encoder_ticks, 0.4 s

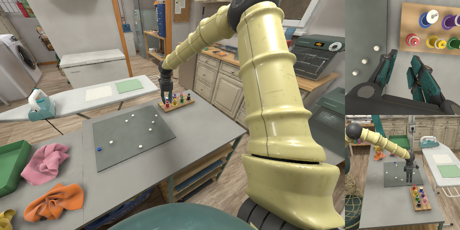R joints 133 20 18 88 -35 -53 24, 840 -269 131, 1 0 -100, -5 -100 0, 34. Torso joints 568. Base. Camera 129 -32 626, 71 -28 -65, -37 -93 0
3561,2275,2253,3048,1655,1448,2316,34,568,0,0,2048

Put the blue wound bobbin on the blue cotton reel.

3573,2206,2280,3116,1673,1497,2402,34,567,0,0,2048
